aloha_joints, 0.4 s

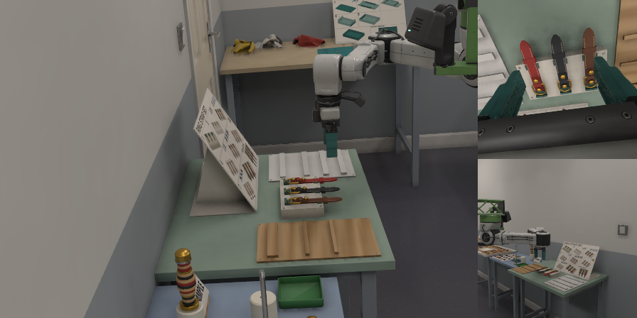R joints 48 89 -87 133 91 -93 73, 737 67 159, 0 0 -100, -21 98 -1, 94. Torso joints 356. Base. Camera 489 1775 805, 27 -89 -36, -96 -26 -9
[0.839, 1.549, -1.516, 2.324, 1.586, -1.630, 1.269, 0.99, 0.356, 0.000, 0.000, 0.000]

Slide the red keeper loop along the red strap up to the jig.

[0.833, 1.550, -1.511, 2.324, 1.593, -1.631, 1.275, 0.99, 0.356, 0.000, 0.000, 0.000]
